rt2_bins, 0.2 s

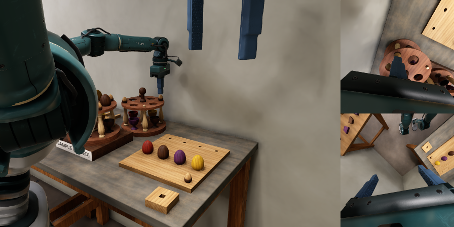R 298 -291 456, 0 0 -100, 0 100 0, 110. L 563 505 175, -1 1 -100, -77 -64 0, 0. Base. Camera 67 -613 492, 41 85 -33, 90 -44 -1

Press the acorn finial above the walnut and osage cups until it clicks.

0 128 128 128 128 128 128 0 128 128 122 128 128 128 255 128 128 128
